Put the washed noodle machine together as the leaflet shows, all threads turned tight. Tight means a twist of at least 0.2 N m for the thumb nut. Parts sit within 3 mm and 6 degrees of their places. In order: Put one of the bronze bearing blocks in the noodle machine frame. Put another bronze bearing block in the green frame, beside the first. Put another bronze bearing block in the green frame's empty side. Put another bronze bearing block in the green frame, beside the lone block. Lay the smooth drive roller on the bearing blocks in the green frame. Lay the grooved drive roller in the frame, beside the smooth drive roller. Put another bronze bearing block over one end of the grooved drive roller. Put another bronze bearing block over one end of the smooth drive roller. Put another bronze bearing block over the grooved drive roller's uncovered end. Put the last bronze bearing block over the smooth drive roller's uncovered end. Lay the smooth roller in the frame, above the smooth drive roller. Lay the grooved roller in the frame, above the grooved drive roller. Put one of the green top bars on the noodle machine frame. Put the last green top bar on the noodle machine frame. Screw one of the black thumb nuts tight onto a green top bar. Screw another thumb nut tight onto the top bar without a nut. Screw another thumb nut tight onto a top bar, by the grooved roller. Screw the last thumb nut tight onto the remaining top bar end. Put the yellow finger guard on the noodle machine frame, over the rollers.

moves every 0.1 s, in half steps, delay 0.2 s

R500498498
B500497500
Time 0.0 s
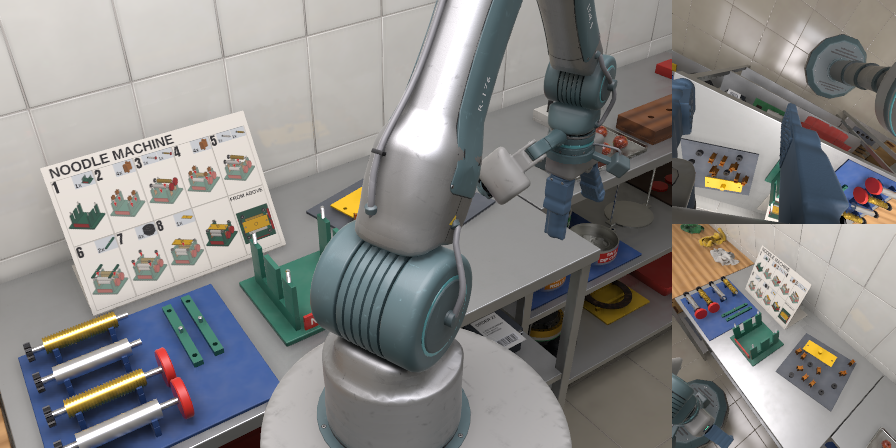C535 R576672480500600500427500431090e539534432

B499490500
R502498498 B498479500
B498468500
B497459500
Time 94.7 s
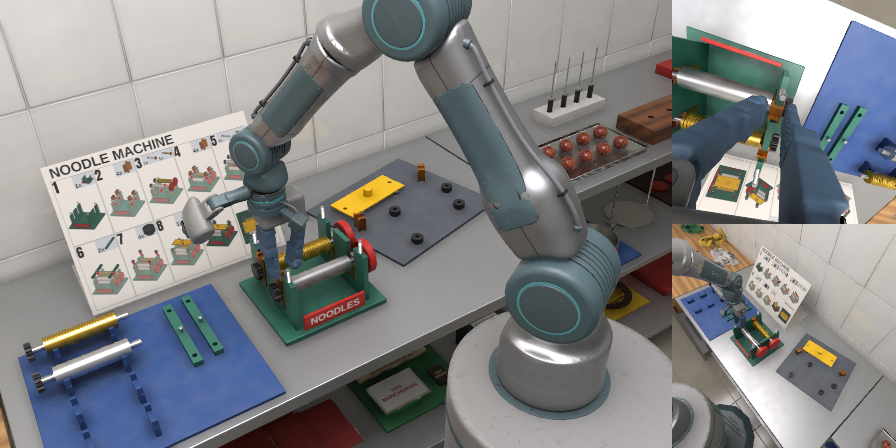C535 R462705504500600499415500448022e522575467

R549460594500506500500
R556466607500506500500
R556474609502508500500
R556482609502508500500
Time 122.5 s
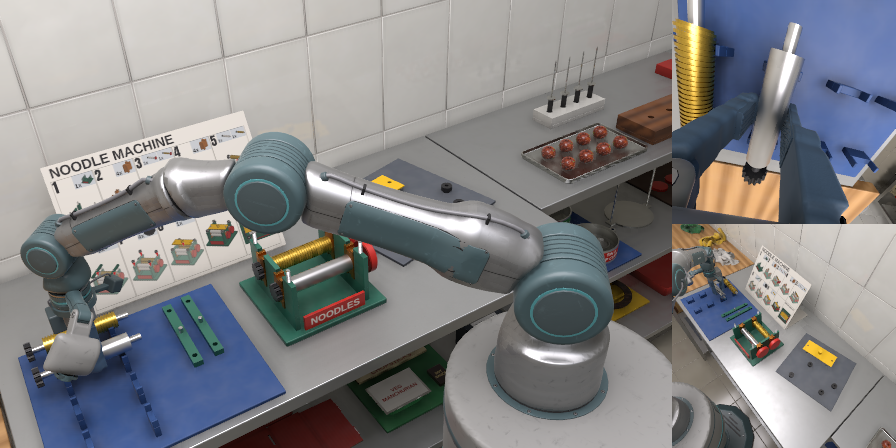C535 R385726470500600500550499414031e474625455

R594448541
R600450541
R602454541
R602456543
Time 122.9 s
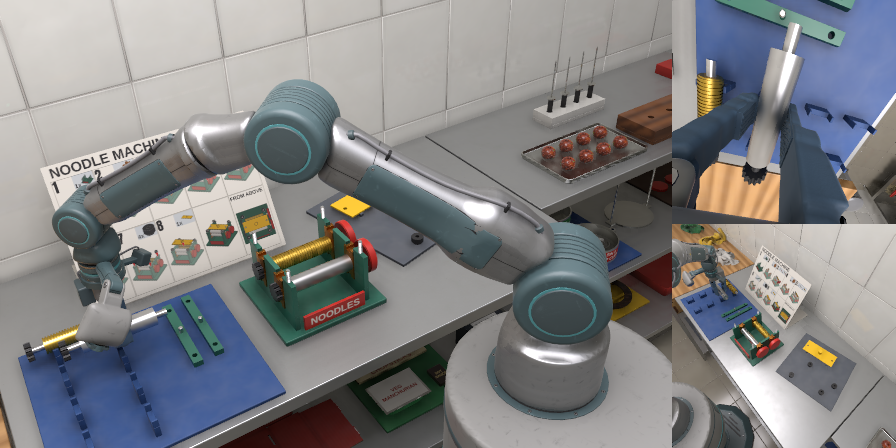C535 R399715476499600500550500414031e484606457

R602458543
R603460545
R605464544
R605466544500498500500
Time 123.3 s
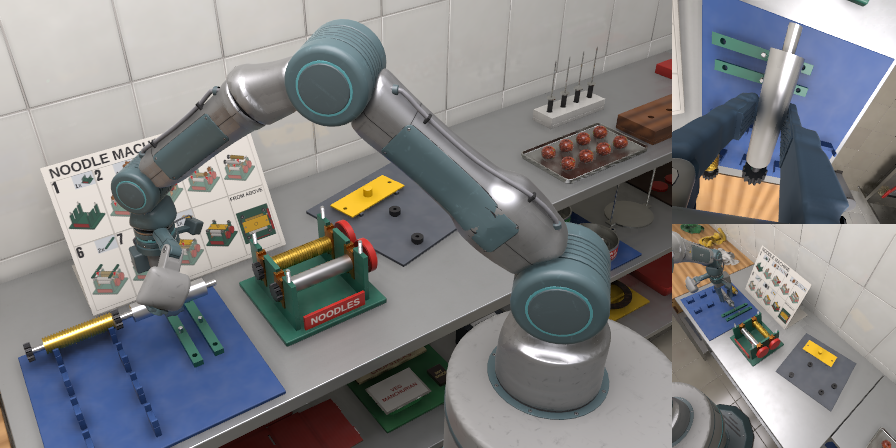C535 R421707485499600499550500414031e498590461

R605466544
R605468546
R605472546
R605476546
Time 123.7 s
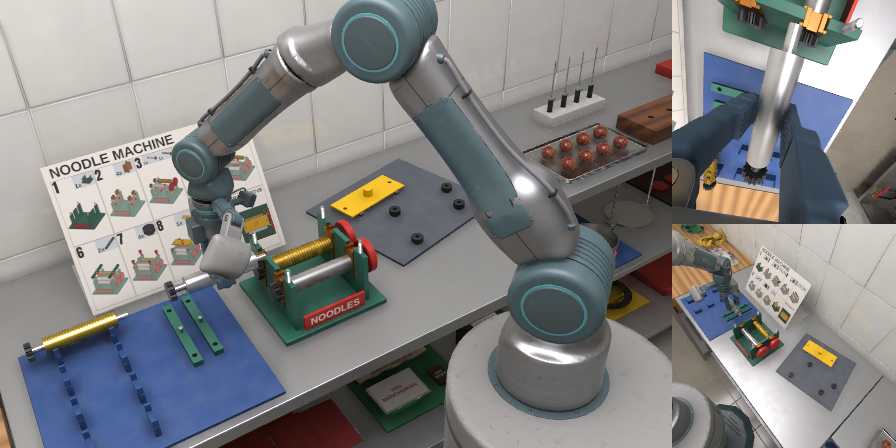C535 R443701495499600499551500414031e513578463

R605480546
R603488545
R589498537
R571506531
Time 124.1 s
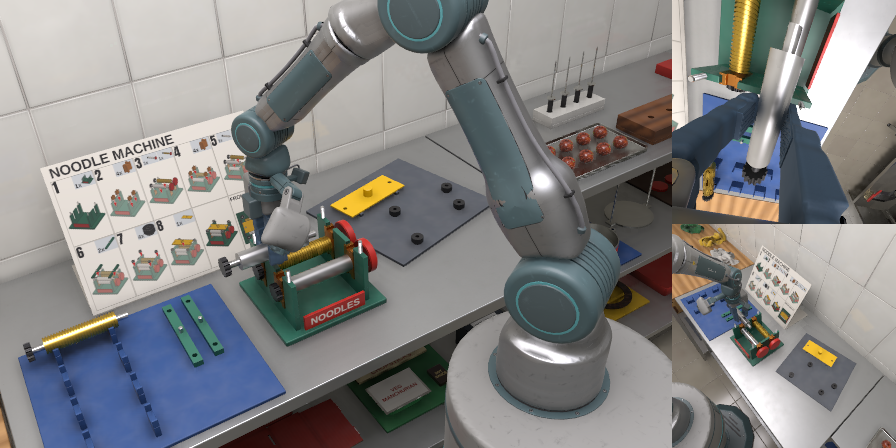C535 R466698505499600499551500414031e528571465

R543512520
R523518512
R509526504
R504528501
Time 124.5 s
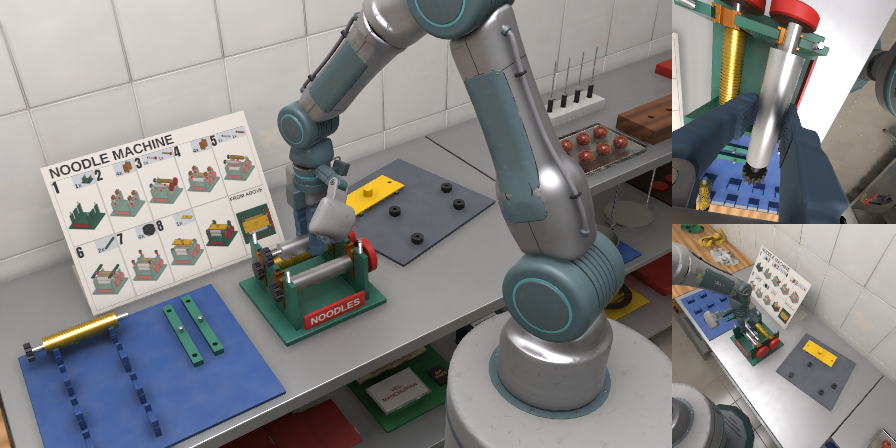C535 R481700512499600499551500414031e534569467

R502516500
hold
hold
hold
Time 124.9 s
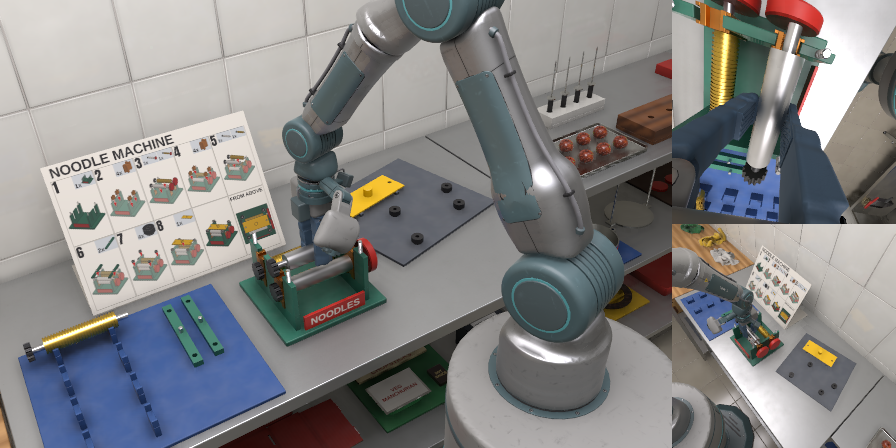C535 R482706512500600499551499414031e531571470

hold
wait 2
R500494498
hold
hold
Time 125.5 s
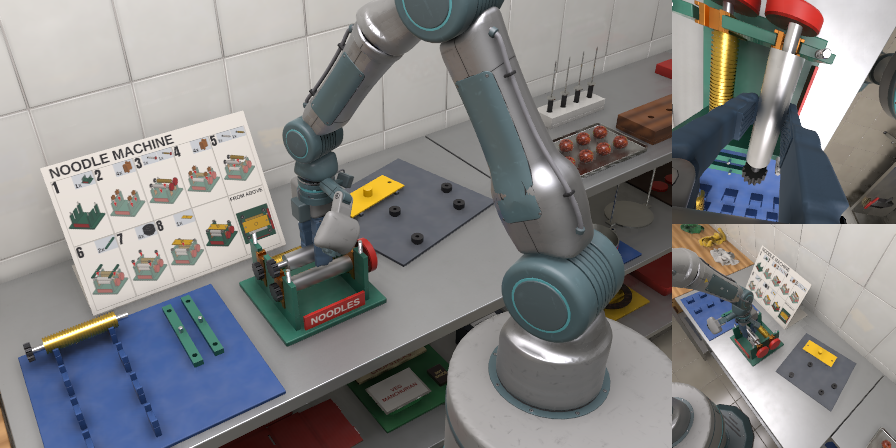C535 R482706512499600499551500414031e531571470

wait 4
R498496500
R496502503502498500500
R498504502
R500500500
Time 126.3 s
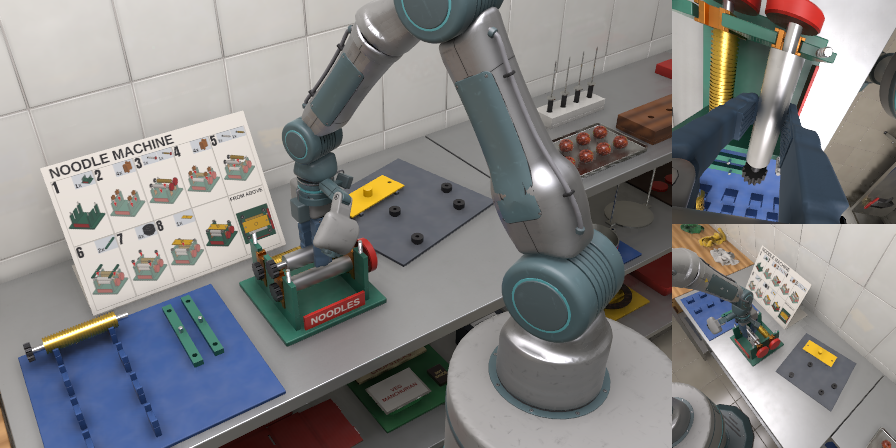C535 R482707512499600499551500414031e531572470

R504498499
R506500499
R506506499
R502510500
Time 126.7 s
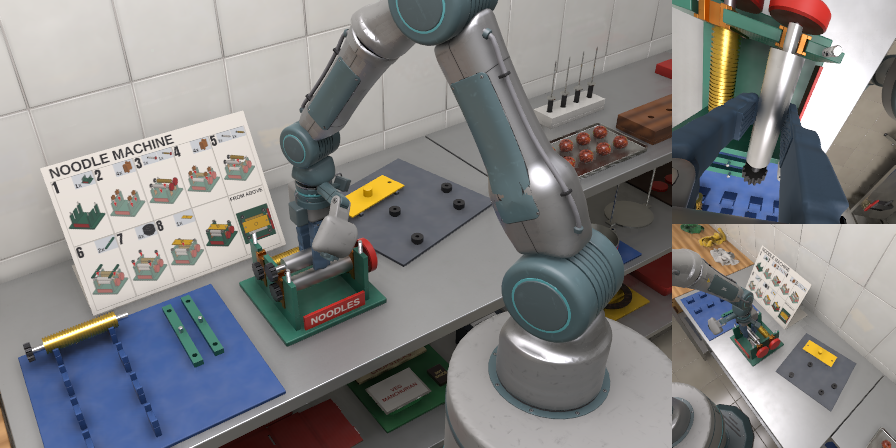C535 R481709513500600500552500415031e530572471

R500508498
R500504498
hold
R502494500500500502500
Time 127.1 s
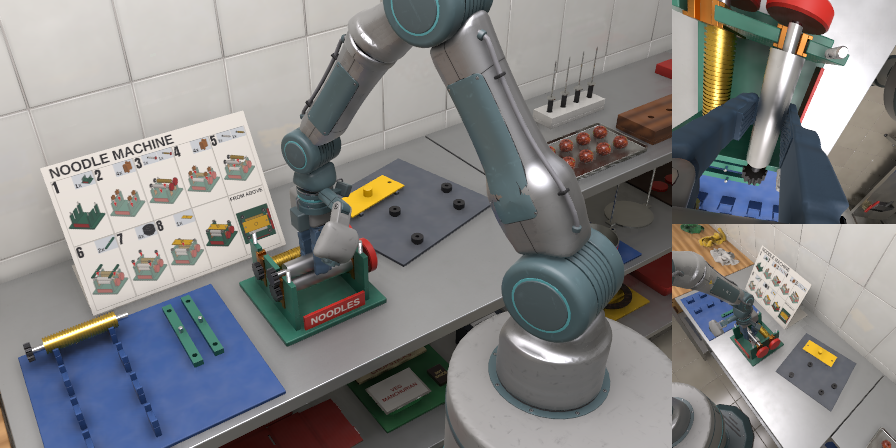C535 R481712513500600500552500415031e528574472

hold
hold
R502500500500500500511
hold
hold
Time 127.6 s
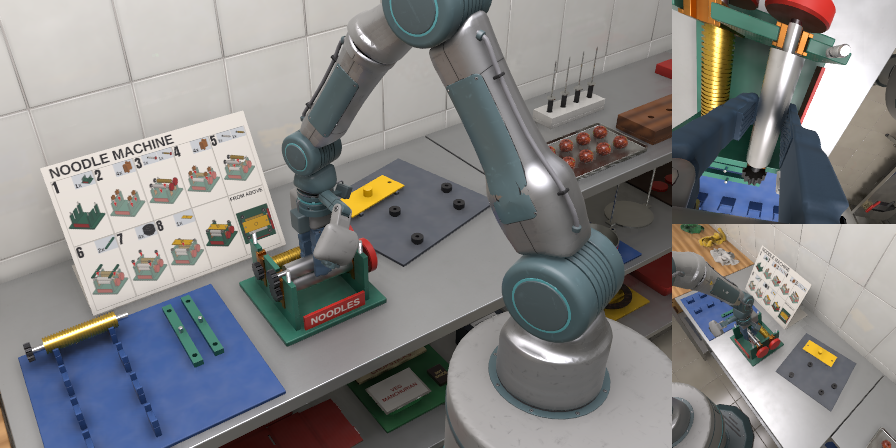C535 R481712513500600500552500414031e528574473

hold
hold
hold
R502476498
R501456496500500500503
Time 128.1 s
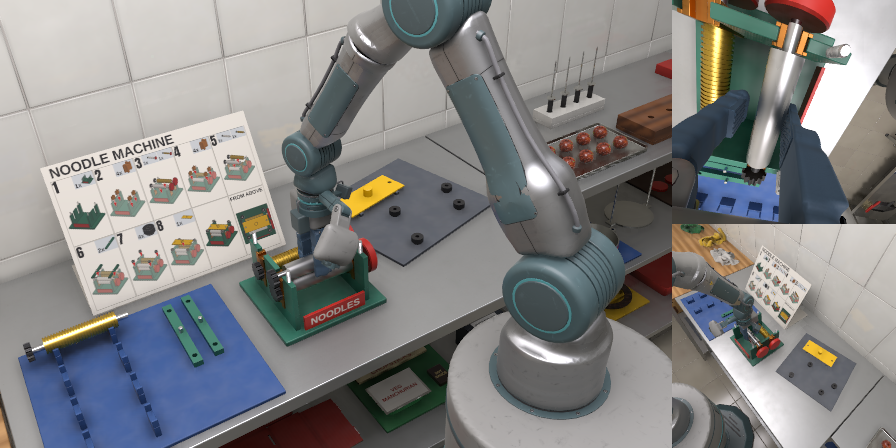C535 R481713513500600500552500414042e527574473

R499450494500500500503
R493458495500500500503
R476464494502500502500
R457470488
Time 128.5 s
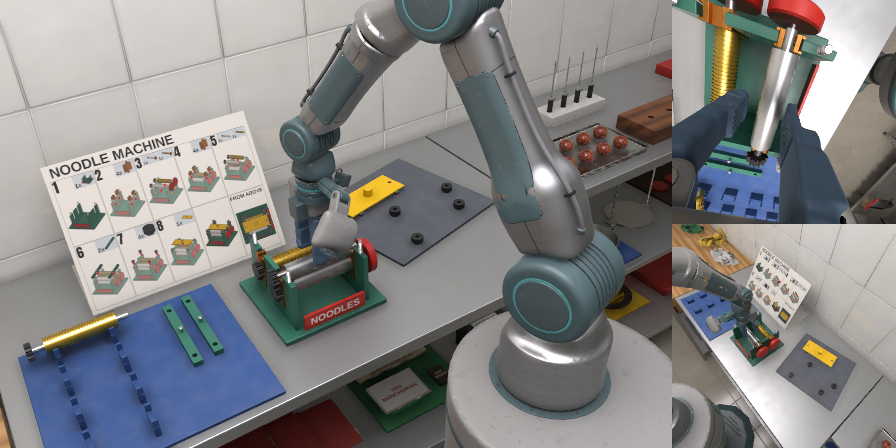C535 R481705512500600500551500414045e531571470

R427476480504500501500
R399484475505500503500
R384494472505500505500
R378502471507500505500
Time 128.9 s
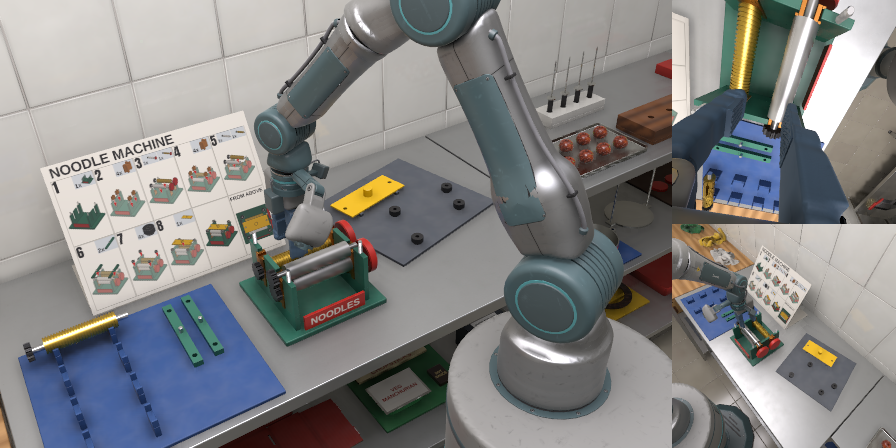C535 R468699509499600502551502414045e529571466

R378508469507500505500
R378512469505500505500
R380516471505500507500
R380520473505500507500
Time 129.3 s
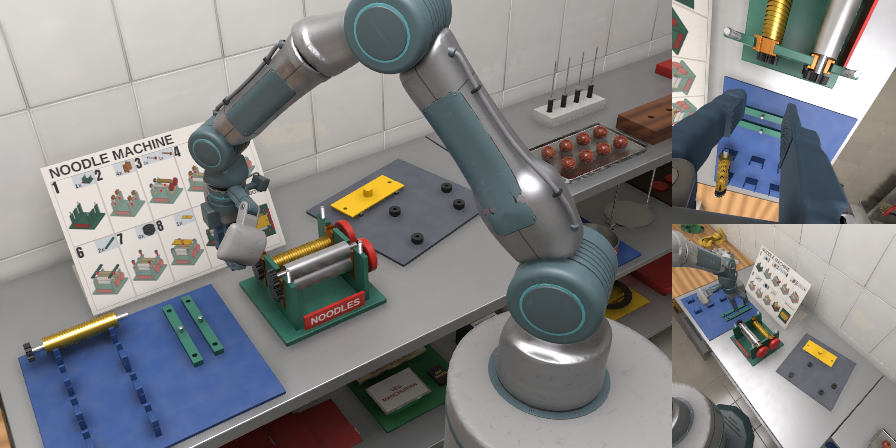C535 R445700504497600506551507414045e515578465

R380522473505500505500
R380524473505500505500
R382528472507500507500
R383530474507500507500
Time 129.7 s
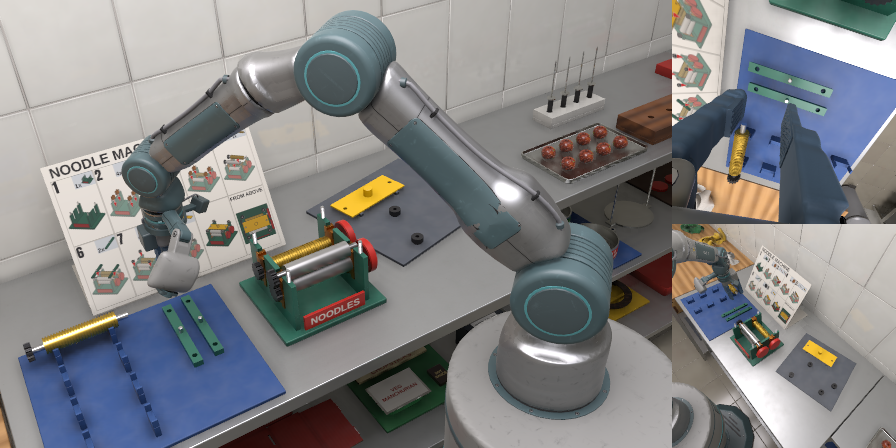C535 R415705497495599511551512415045e499590463

R385532474505500507500
R389532475505498507500
R408530479505498505500
R430528485505500505500
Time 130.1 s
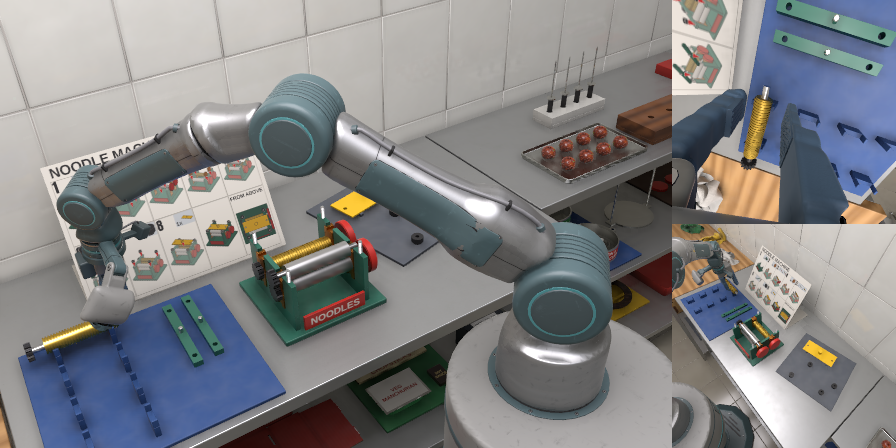C535 R390712490492598515550517415045e483609460

R451524491
R470518494
R487510496
hold
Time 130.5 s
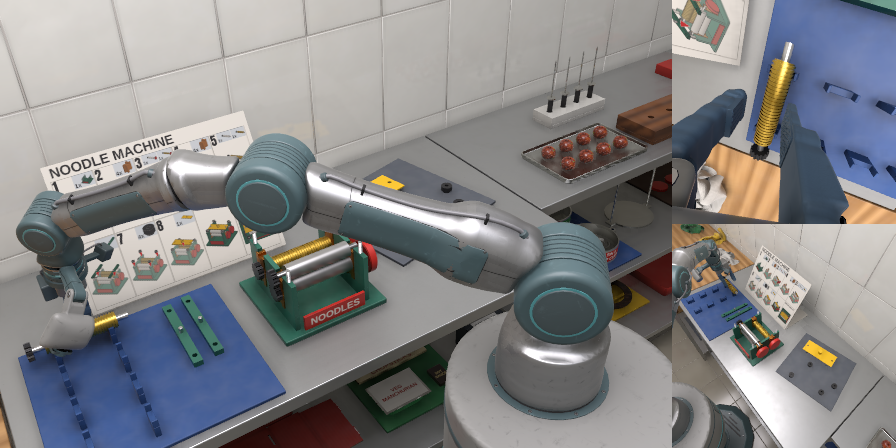C535 R376718487490598518550520416045e473628457

hold
hold
hold
hold
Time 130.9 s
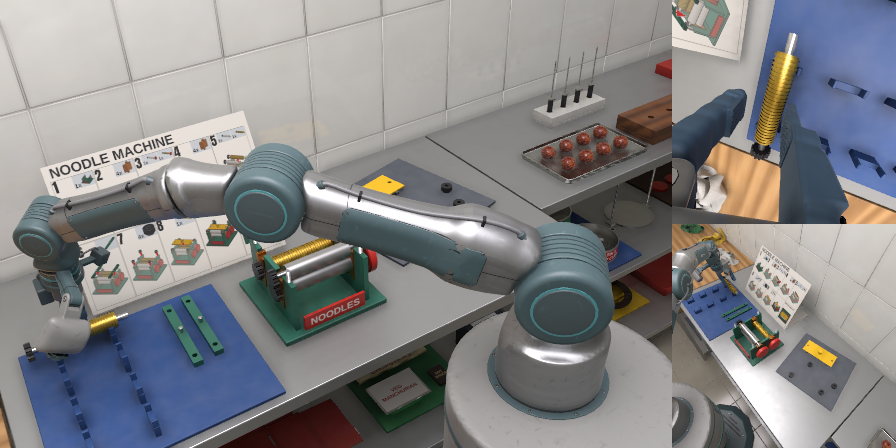C535 R374720487489598518550521416045e472632457

R506496501
hold
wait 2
R502518502
R501538504
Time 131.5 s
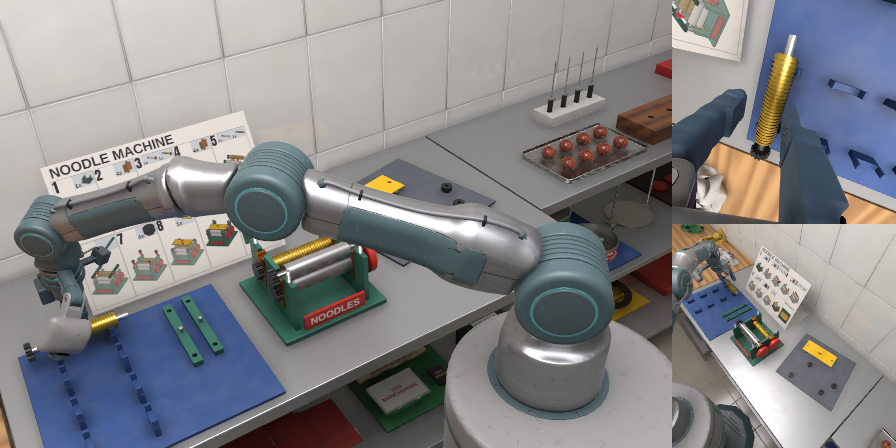C535 R374720487489598518550521416045e472631457

R499546506
R499538506
R501522504
R503506504
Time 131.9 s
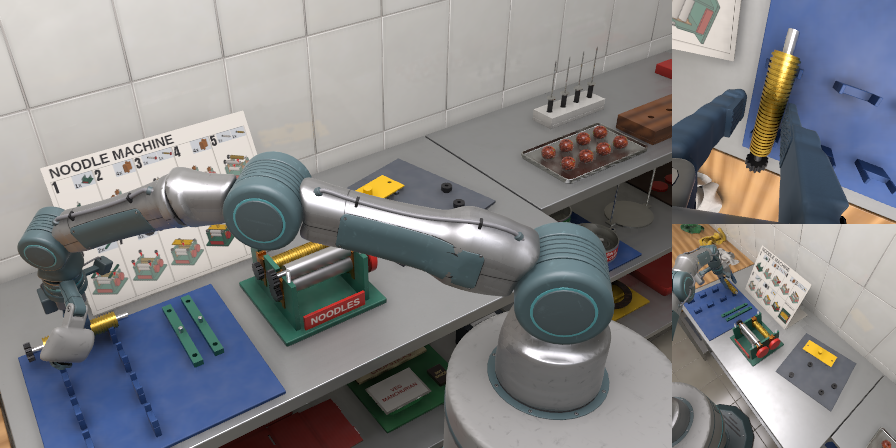C535 R374725488489598518550521416045e471636458

hold
hold
hold
R504496501500500500460
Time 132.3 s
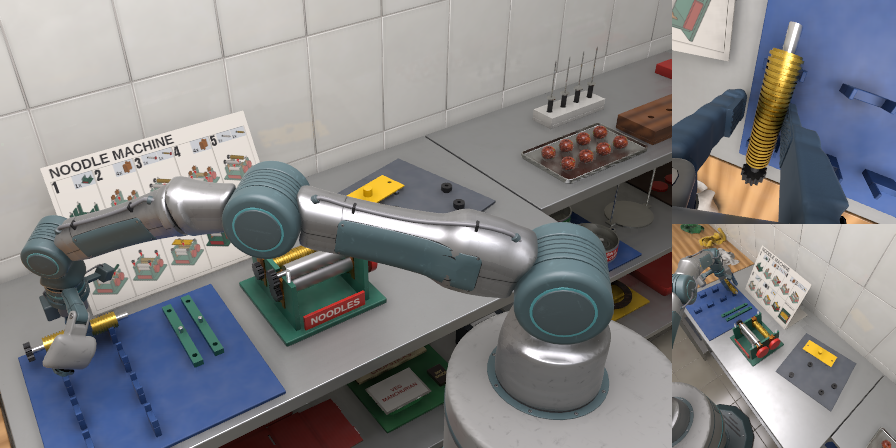C535 R373730489489598518550521416045e470639458

R504496501500500500460
R504496499500500500460
R504498499500500500465
hold
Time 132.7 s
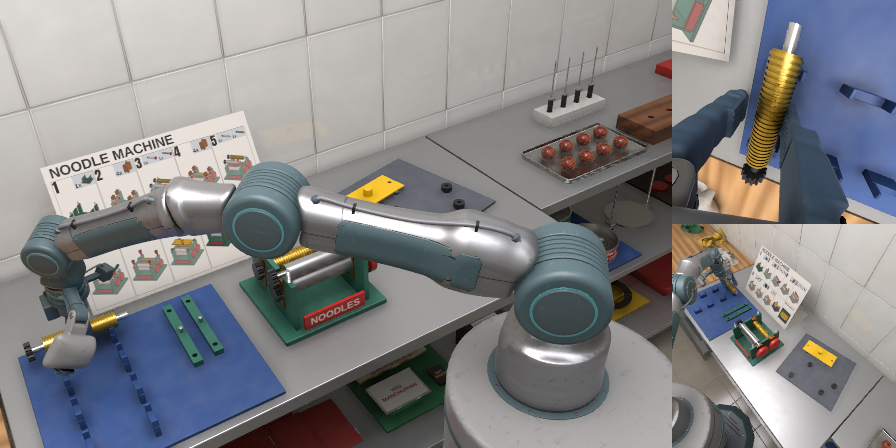C535 R373730489490598518550521416036e470640458

hold
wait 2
R504480499
R506462499
R511452504
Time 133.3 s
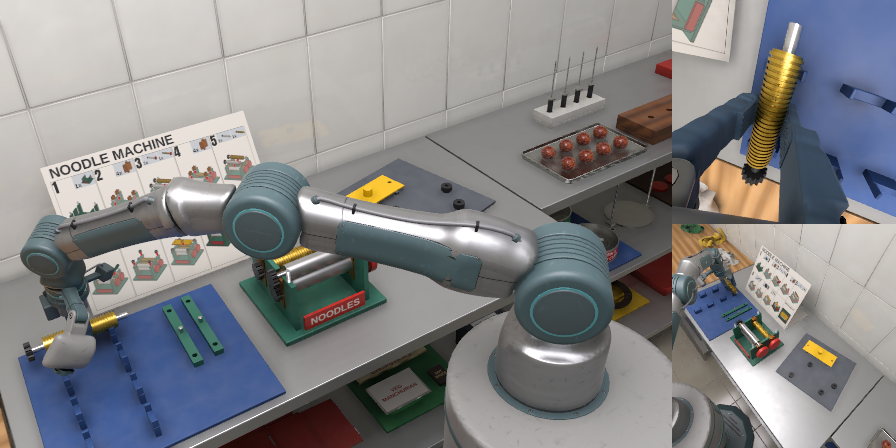C535 R373730489490598518550521416031e470640458

R522452508
R548446517500500500500
R574440526498500498500
R593438535496500499500
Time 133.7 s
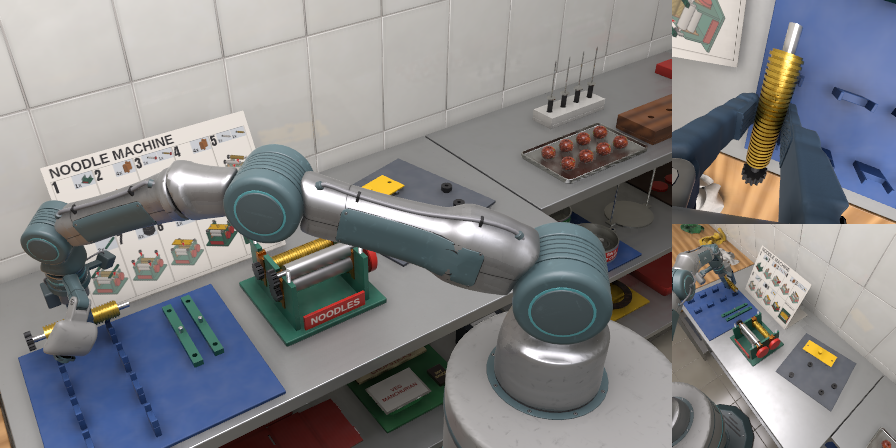C535 R376723490490598517550520416031e472633459

R599444537495500497500
R597448538495500497500
R599452537495500497500
R599454537495500497500
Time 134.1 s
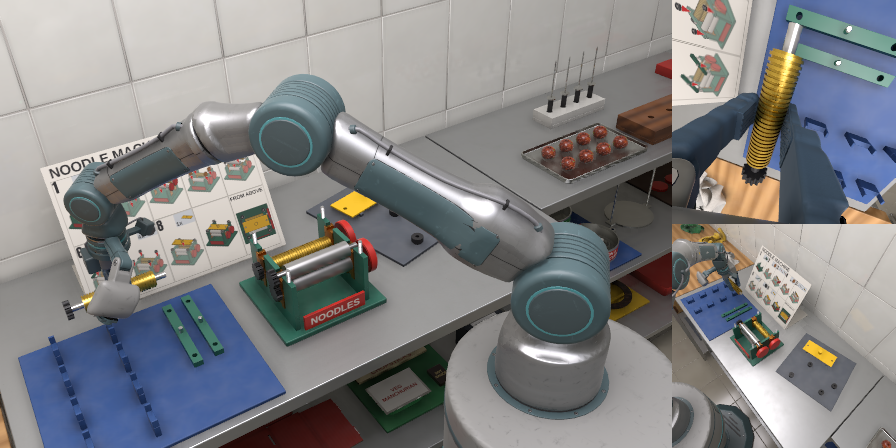C535 R395712498491599514550517415031e483610463

R601456537495500497500
R602458539495500497500
R602460541495500497500
R602462541495500495500
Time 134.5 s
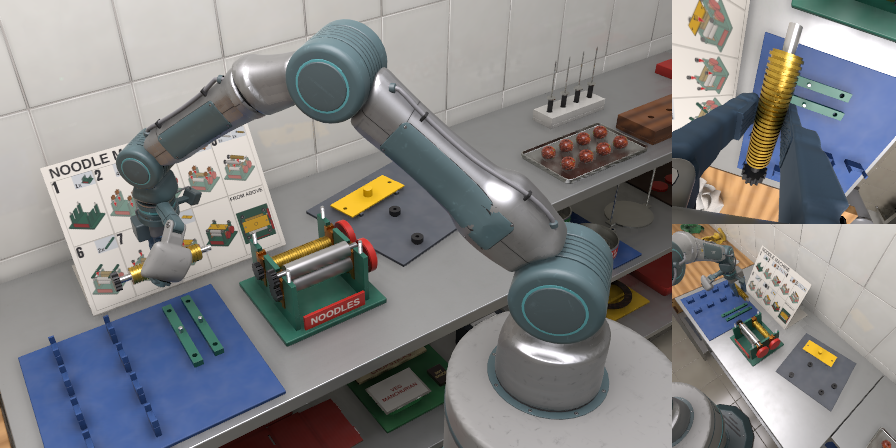C535 R416704506493599510551512415031e497594466

R604466541495500495500
R604468541495500497500
R604472541495500497500
R604478543495500497500
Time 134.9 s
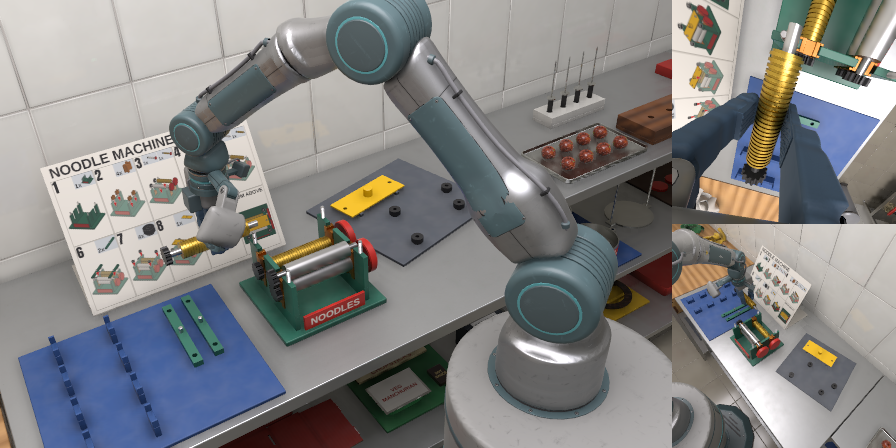C535 R438698515496600506552507415031e510583470

R604486543495500495500
R600498539495500495500
R589512535495500497500
R562528524
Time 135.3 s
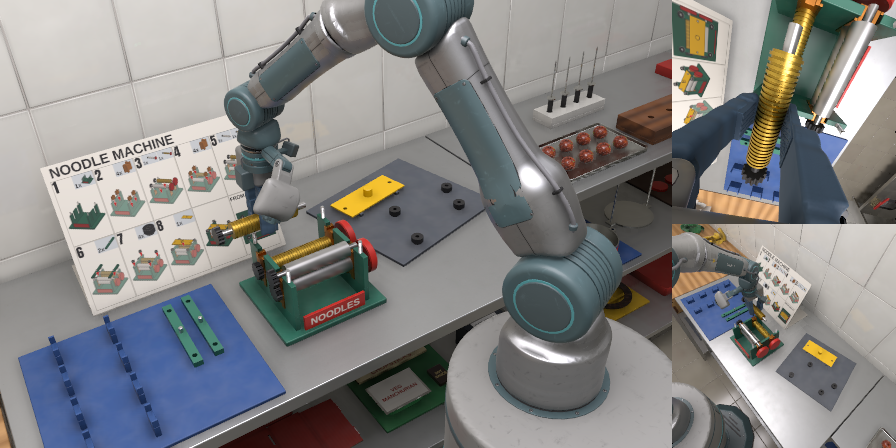C535 R460695524498600502552502415031e522576473

R536536515
R515538505
R504532501500500500500
R502514498
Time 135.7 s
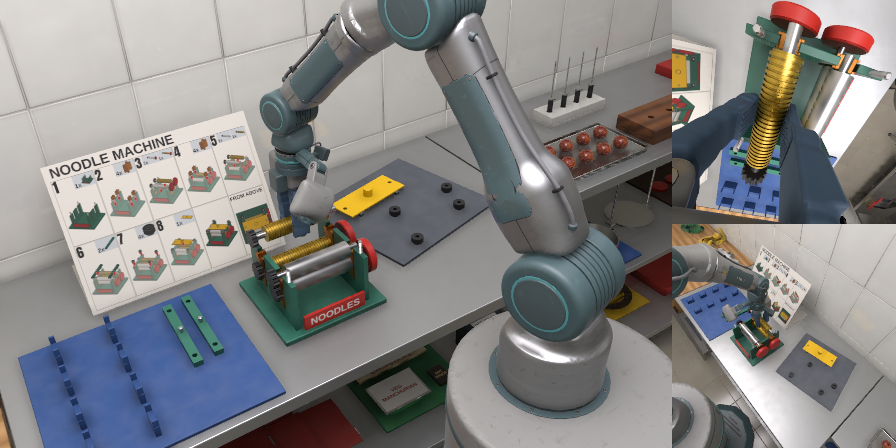C535 R472703529499600500552500415031e526576477

hold
hold
R502492500
hold
